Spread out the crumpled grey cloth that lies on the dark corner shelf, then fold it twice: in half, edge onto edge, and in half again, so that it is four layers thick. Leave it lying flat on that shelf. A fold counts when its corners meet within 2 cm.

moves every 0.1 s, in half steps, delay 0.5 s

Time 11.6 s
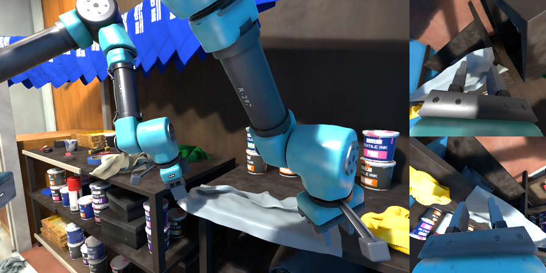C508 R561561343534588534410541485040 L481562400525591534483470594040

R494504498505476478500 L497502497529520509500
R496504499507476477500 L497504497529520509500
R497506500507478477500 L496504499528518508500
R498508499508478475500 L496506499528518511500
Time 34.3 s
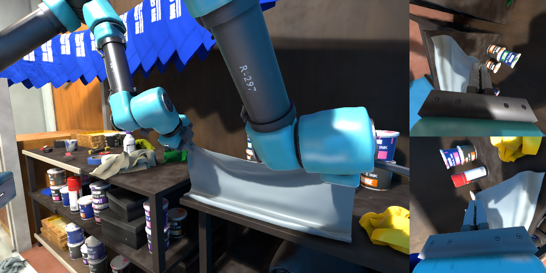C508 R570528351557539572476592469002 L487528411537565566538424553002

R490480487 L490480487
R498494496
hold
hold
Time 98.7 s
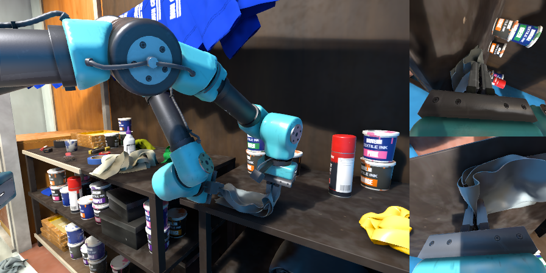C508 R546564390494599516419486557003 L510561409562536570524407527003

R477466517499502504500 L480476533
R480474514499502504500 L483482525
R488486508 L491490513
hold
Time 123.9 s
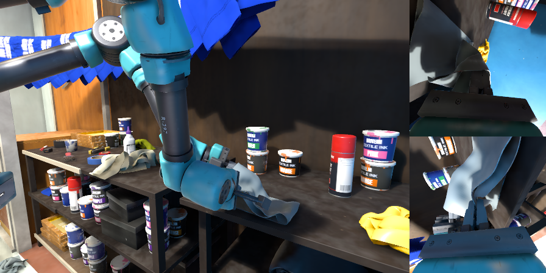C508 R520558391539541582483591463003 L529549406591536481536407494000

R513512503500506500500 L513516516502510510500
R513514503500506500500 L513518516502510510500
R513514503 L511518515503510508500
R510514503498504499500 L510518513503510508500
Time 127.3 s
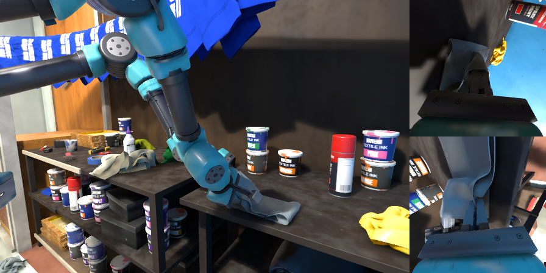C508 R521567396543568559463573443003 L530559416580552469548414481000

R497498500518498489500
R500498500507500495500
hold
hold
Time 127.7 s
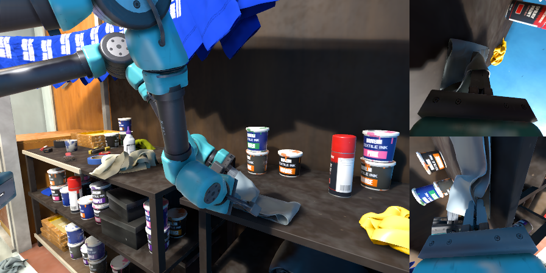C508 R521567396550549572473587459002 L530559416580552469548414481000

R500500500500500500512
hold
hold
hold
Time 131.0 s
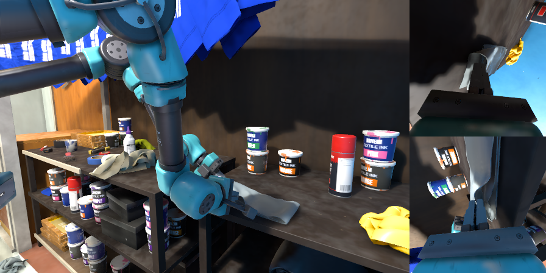C508 R520565399554535577480594471002 L517567425569564467558423472000

R501498498 L499502486502504501500
R505498494 L497506473502510501500
R508498491 L496508468500512503500
R507498492 L495510469500512503500
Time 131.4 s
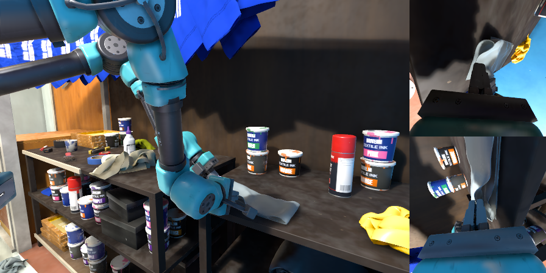C508 R520565399554535577480594471002 L513566424565568466560427468000

R508500491 L497514473500510500500
R509500489 L497518482500508500500
R507500492 L498512490
hold
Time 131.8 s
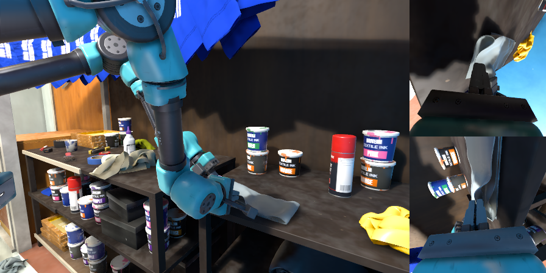C508 R521565398554535577480594471002 L512567421563569464560427466000

hold
L500500500
hold
hold
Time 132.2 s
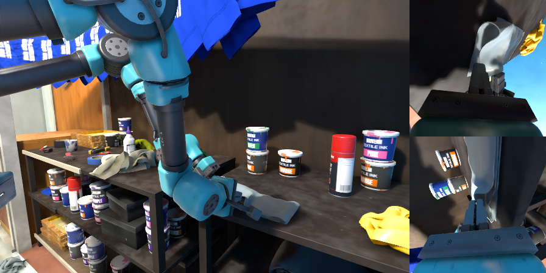C508 R522565396554535577480594471002 L512570416560570460558428461000

hold
L500502500
hold
L501502496
L503502490500496500500
L503502487500494500500
L505500485500494500500
L503500484500494500500
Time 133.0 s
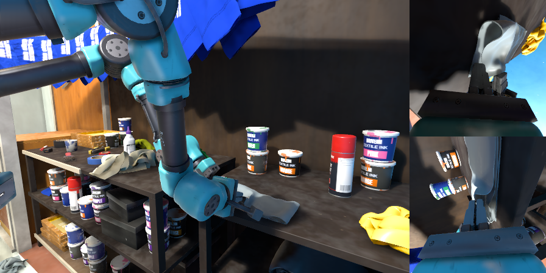C508 R522565396554535577480594471002 L511570415559570460557428461000

L503502484500494500500
L505502485500494500500
L506502484500496500500
L503502487500496500500
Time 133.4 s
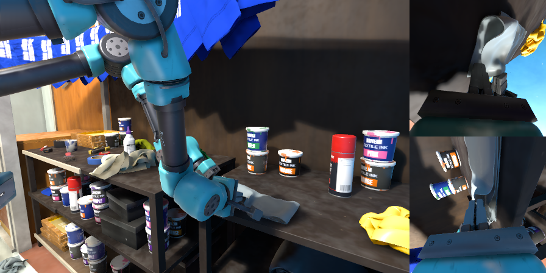C508 R522565396554535577480594471002 L512571413561569461558428462000

hold
hold
hold
hold
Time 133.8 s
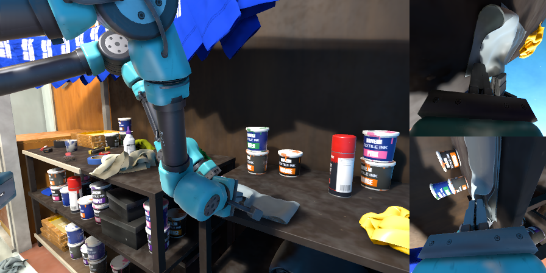C508 R522565396554535577480594471002 L513571410562569464560428465000

L498488509
L497474519502502501500
R499502502 L504472535500504500500
L509480548498504499500
R497504503 L517488551497506497500
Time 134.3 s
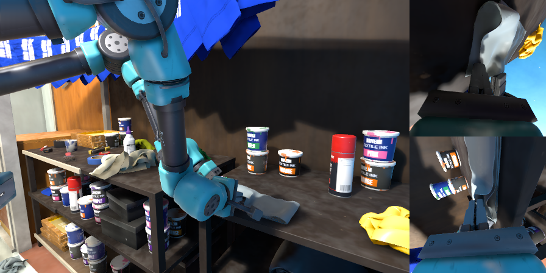C508 R522565396554535577480594471002 L513571409563569465560428466000

R496504502 L522494548498506496500
R496504502 L526506543498506496500
R499504502 L529516533497506497500
R499504502 L520526520
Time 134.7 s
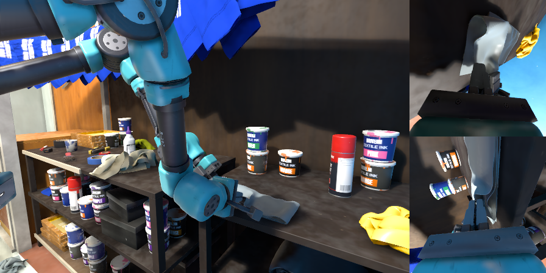C508 R522565396554535577480594471002 L514566414562569464560428465000

L509528505
L502516501
R500500500 L500506500
hold
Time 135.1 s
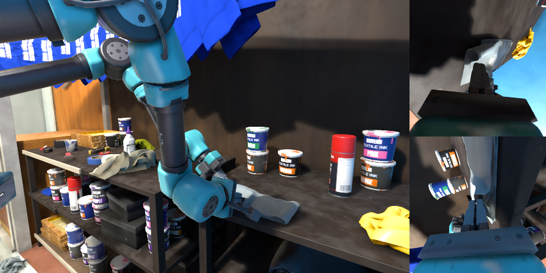C508 R522566396554535577480594471002 L519566424562568460557426463000

hold
hold
hold
L500502500
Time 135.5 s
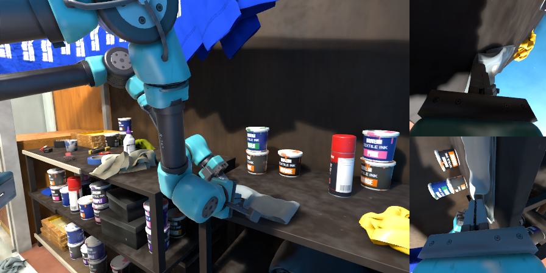C508 R521566397554535577480594471002 L520570426562567459556426463000

hold
L500502500
L505504497
L511502493498502499500
L512502492
L512504492498504499500
L511504491
L509502492
L512504492502502501500
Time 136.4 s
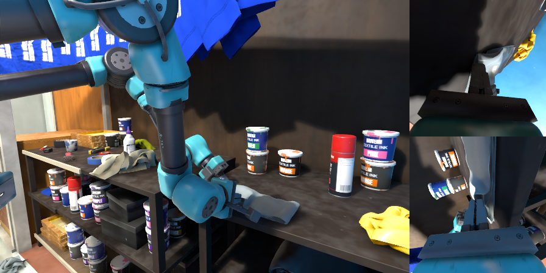C508 R521566397554535577480594471002 L521571426562567459556426463000

L511504493503502503500
L507504495
hold
hold
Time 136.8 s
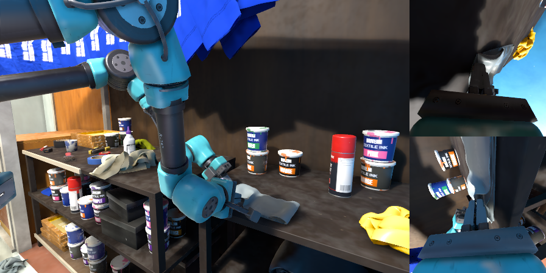C508 R521566397554535577480594471002 L523571424562566457554425463000

hold
R500502500500500500540
R500502500500500500540
R500500500500500500540
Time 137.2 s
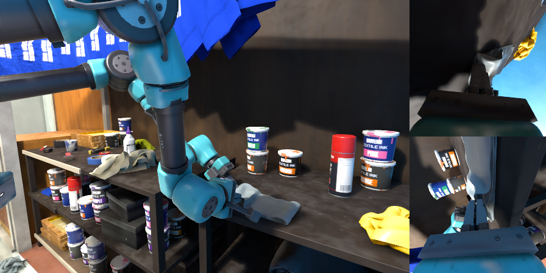C508 R521566397554535577480594471002 L526571423561567457555426461000

R500500500500500500540
R500500500500500500540
R500500500500500500540
R500500500500500500540
R500500500500500500540
R500500500500500500540
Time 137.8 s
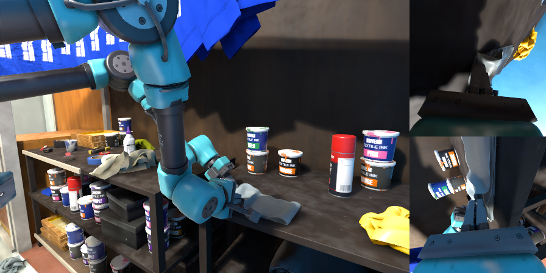C508 R521566397554535577481594471002 L526571423561567457555426461000

R500500500500500500540
R498506499499500502540
R497512497499500502539
hold
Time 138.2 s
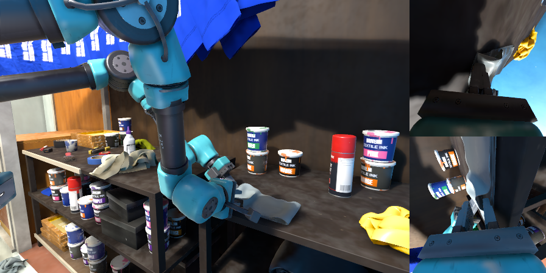C508 R521566397554535577481594471028 L526571423561567457555426461000

hold
R495534493495502506500
hold
R494540492
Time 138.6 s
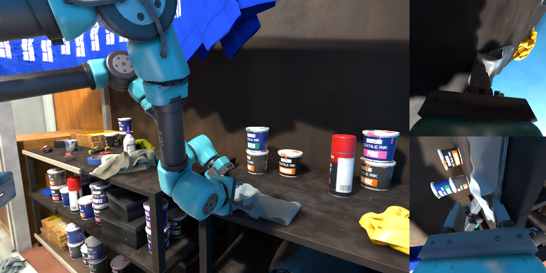C508 R522563397554533577482595473058 L526571423561567457555426461000

hold
hold
hold
hold
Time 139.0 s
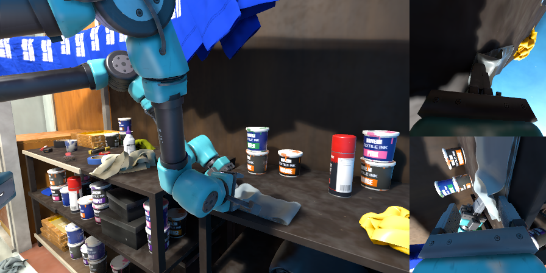C508 R522561398555530578483595474076 L526571423561567457555426461000

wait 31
R492532488491500508500
R489520480489500509500
R488506477488502514500
R494494479492502519500
R502486489496504526500
R508484494498506533500
R510484498498508536500
R511486499500510534500
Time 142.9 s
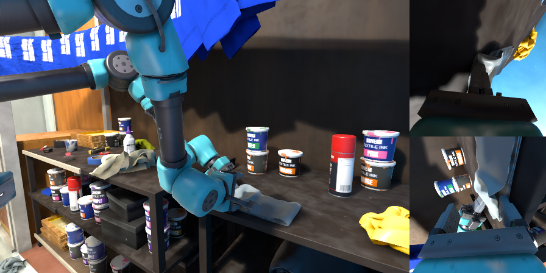C508 R522561396555532577482595473080 L526571423561567457555426461000

R511488502501512533500
R513488503498512533500
R513488503498512533500
R513488503498514533500
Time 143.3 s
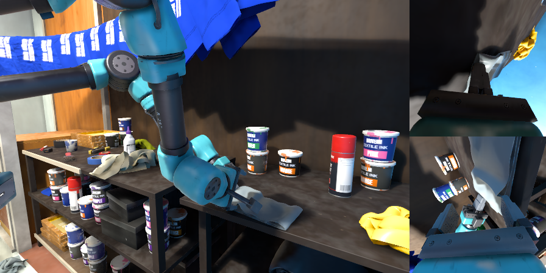C508 R522558393550544575465589471086 L526571422561567457555426461000

R512490505497516531500
R515492507497518529500
R515498510497518529500
R511502512495518530500
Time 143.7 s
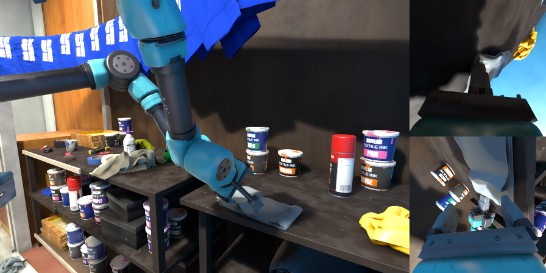C508 R524555393543556571441577475086 L526571422561567457555426461000

R510502513494518529500
R510504513493520526500
R507506516493520526500
R505506515492522528500
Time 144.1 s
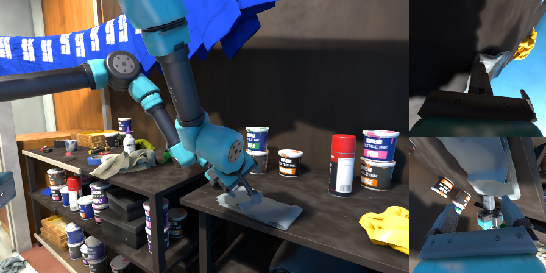C508 R527553395537567565422560483086 L526571422561567457555426461000

R508508512489524525500
R511508512489524522500
R508508515490526521500
R508506515490526521500
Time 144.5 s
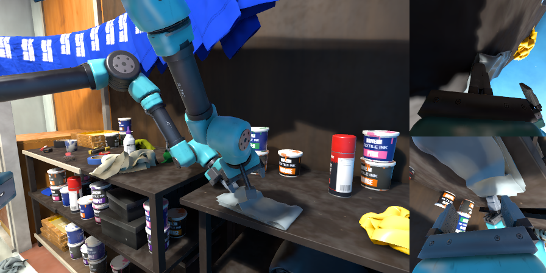C508 R529554397530577557409541493086 L526571422561567457555426461000

R507506514489526519500
R507506514489528519500
R507506514488528516500
R507508514490530515500
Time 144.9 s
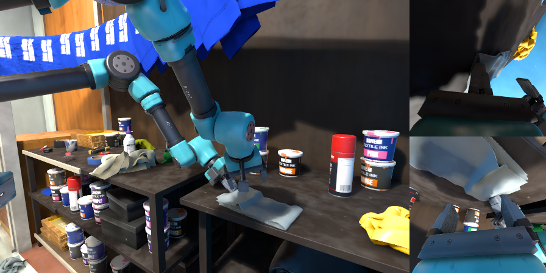C508 R531555400523585546403522508086 L526571422561567457555426461000

R507508514488530514500
R505510512488530514500
R507512514488526511500
R507520516491522508500
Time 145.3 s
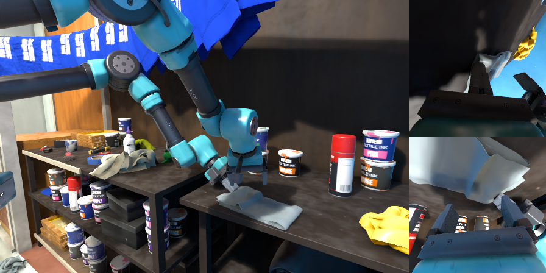C508 R533556403518592535404509527086 L526571422561567457555426461000

R503528518493516505500
R501534517
R500530513507502498500
R500518506520502496500
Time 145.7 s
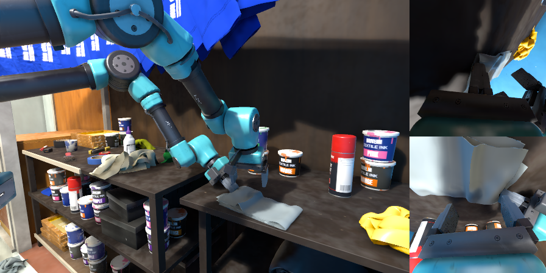C508 R534558406514596523412502548086 L526571422561567457555426461000

R503504500530500496500
R503502497534498497500
R504504495531494503500
R504502495525488511500
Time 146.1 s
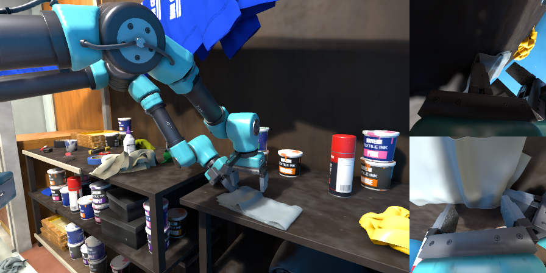C508 R535564410512598516418501558086 L526571422561567457555426461000

R505504497511484515500
R504504498493486515500
R504504498478492510500
R503504497470500501500
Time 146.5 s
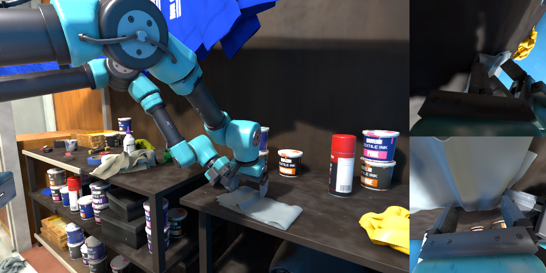C508 R535566411515593535418492557086 L526571422561567457555426461000

R503504497468508491500
R503502500471512485500
R510504495477512483500
R517506486485510484500
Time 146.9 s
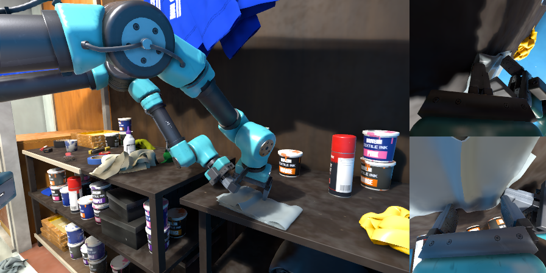C508 R536567410502590543415479548086 L526571422561567457555426461000

R528506477490506487500
R535502469495504488500
R537498466498502487500
R537496466499502489500
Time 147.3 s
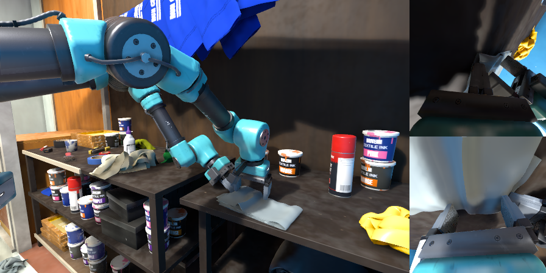C508 R537568409507597522416494555086 L526571422561567457555426461000

R539498467501502490500
R539498467501502493500
R535498469500500494500
R530498471501500496500
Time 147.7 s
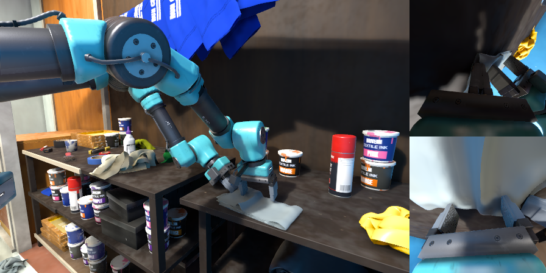C508 R542569404519597513420508559086 L526571422561567457555426461000

R521498481501500496500
hold
R501500498
hold
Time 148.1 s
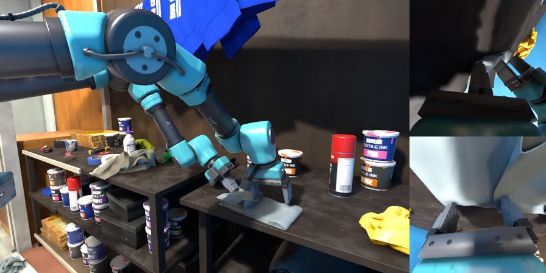C508 R551568397526596512421514560086 L526571422561567457555426461000

R500500500
R497488500502500501500
R494468498503500503500
R481452494503500505500
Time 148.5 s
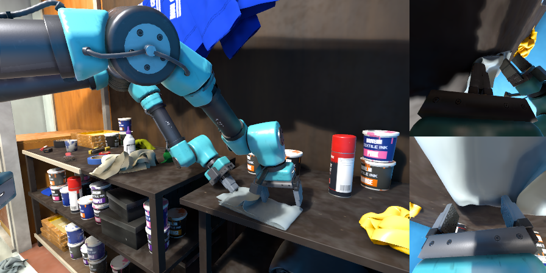C508 R555568393529595513422516560086 L526571422561567457555426461000

R458450493501498508500
R437460493499496510500
R421476493500498513500
R414486492498498514500
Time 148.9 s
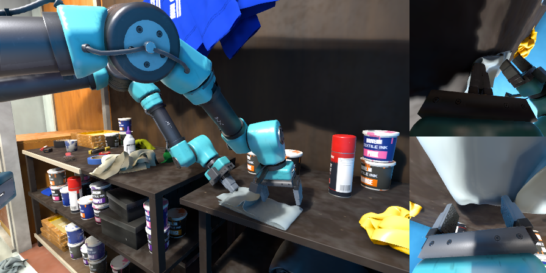C508 R555566393528595513422515560086 L526571422561567457555426461000

R414488492498498514500
R420490495500498513500
R434492496498498511500
R456496496
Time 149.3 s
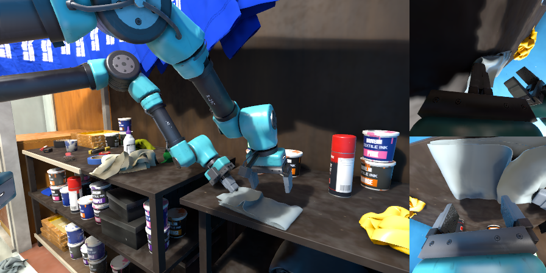C508 R544556391522596515420509559086 L526571422561567457555426461000

R480498499
R496500499500500503500
R500502500
hold
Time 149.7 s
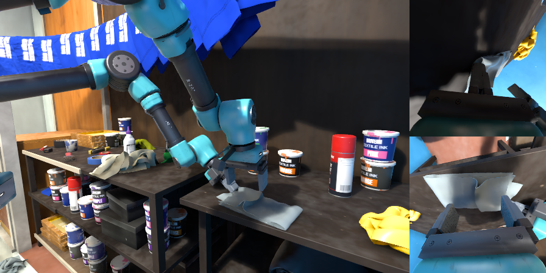C508 R526554390513598514419502558086 L526571422561567457555426461000

hold
R500500500505492497500 L498502499
R498500499511482493500 L497500500
R498502496515476492500
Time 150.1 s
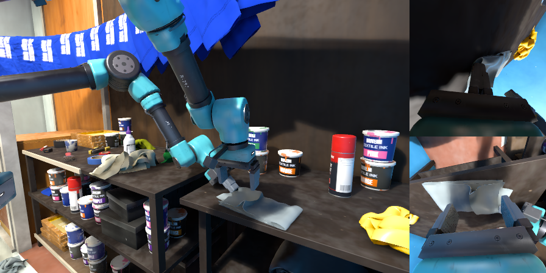C508 R522553389510599514418500558086 L526571422561567457555426461000

R497502497519474490500 L499498502
R497502495519474487500 L500496500
R497502495517472486500 L500494500
R495502496517472483500 L498496499
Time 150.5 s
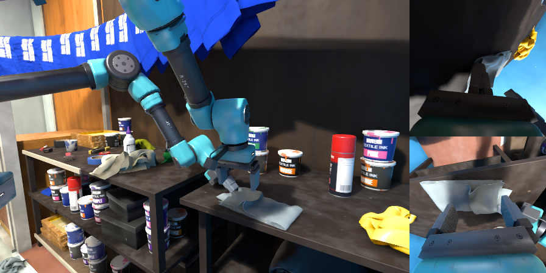C508 R522553389511598517416500554086 L525571422561567457555426461000

R495500496518474482500 L497496500
R494500495517476480500 L500496500
R495502496514478480500 L500496500
R497504495513480479500 L498496499500502500500
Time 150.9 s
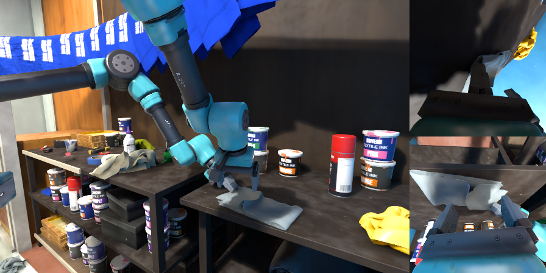C508 R522554388514594532407502536086 L525570422560567457555426461000

R497502495514480475500 L497496500
R495502496512480471500 L499496502
R495502496509480471500 L497494500
R495502496509482471500 L497494497
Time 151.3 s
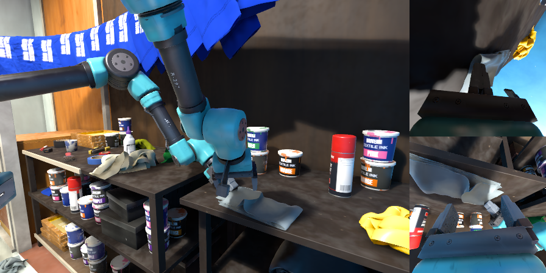C508 R521554388519586547402512518086 L525569422560567457555426461000

R495504496509482468500 L495494496
R497506497507484467500 L488494492500504500500
R499504502506486468500 L482494487500508500500
R499504502505488467500 L482498484500512500500
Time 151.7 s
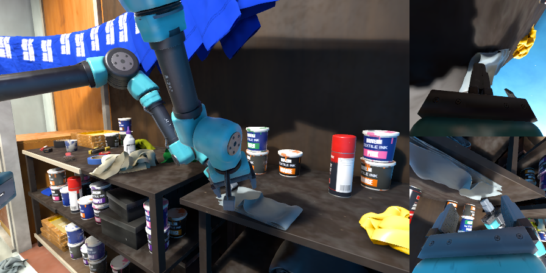C508 R520555387527577558405530505086 L525568422560567457554426461000

R500506503503490466500 L480500483500512500500
R502506504502490464500 L483500486500512500500
R503502505502492464500 L485500487500510500500
R503502505500494463500 L486502488500510500500
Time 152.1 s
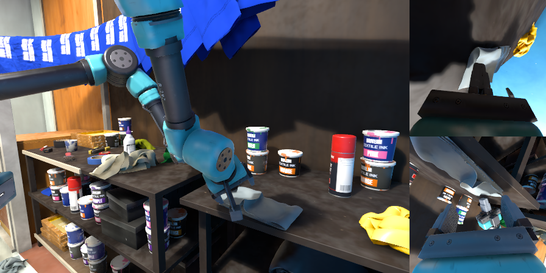C508 R519555386537565566415552496086 L523567421559567456554426460000

R500502506499494465500 L486500488500510500500
R500502506497496463500 L488500490499508502500
R502504504497498463500 L489500488497508500500
R502504504496498465500 L489500488498508499500
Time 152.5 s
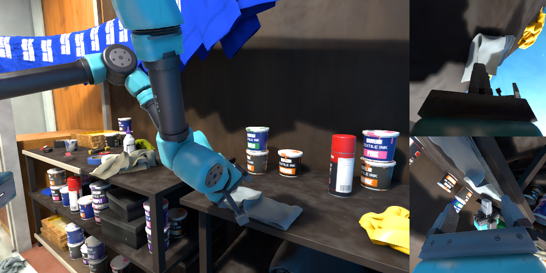C508 R519556387547553571432573490086 L519567418555567451550426455000

R502502504496500465500 L488500490500508500500
R502502504496502468500 L489500491500508500500
R502500504495502475500 L491500492500506500500
R500500503496500483500
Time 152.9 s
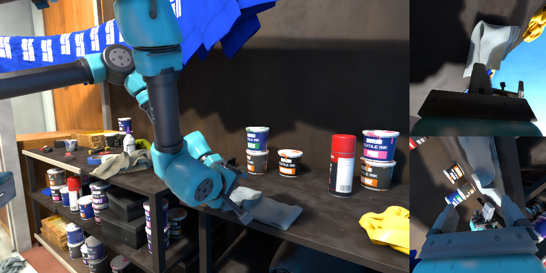C508 R520557388557540572456589486086 L516567415551567447547426452000

L498500499
hold
hold
hold
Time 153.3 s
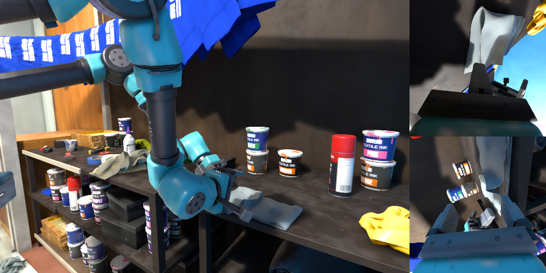C508 R520557389565527571479596483086 L513567413548567444544426449000

R503504508497502503500
R507508519495502506500
R508508525495502506500
R506508521493502505500
R504506514495502503500
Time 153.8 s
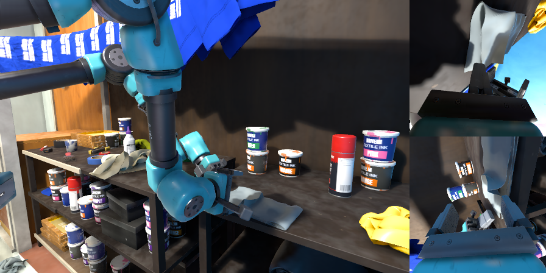C508 R520557389566524571484597482086 L513567413548567444544426449000

R502504504
R500504500
hold
R500502500
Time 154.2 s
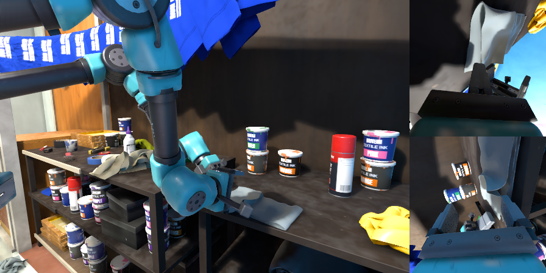C508 R522559393566529569480596479086 L513567413548567444544426449000

R500504500
hold
hold
hold
